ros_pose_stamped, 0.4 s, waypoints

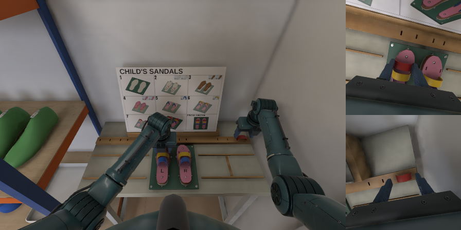R 593 -327 49, 20 0 -98, 0 -100 0, 62. L 512 43 50, 20 0 -98, 0 -100 0, 45. Base. Head 0 43. Camera 112 0 626, 73 0 -68, 0 -100 0
right_pose: {position: {x: 0.5928, y: -0.3265, z: 0.0491}, orientation: {x: 0.995, y: 0.000, z: 0.100, w: 0.000}}
right_gripper: {position: 0.0616}
left_pose: {position: {x: 0.5117, y: 0.0426, z: 0.0501}, orientation: {x: 0.995, y: -0.001, z: 0.103, w: 0.000}}
left_gripper: {position: 0.0455}
base: {forward: 0.0000, left: 0.0000, turn_left: 0.000}
head: {pan: 0.001, tilt: 0.751}

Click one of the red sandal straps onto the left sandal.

left_pose: {position: {x: 0.5117, y: 0.0426, z: 0.0382}, orientation: {x: 0.995, y: -0.001, z: 0.102, w: 0.000}}
left_gripper: {position: 0.0407}
base: {forward: -0.0001, left: 0.0001, turn_left: 0.000}
head: {pan: 0.000, tilt: 0.751}
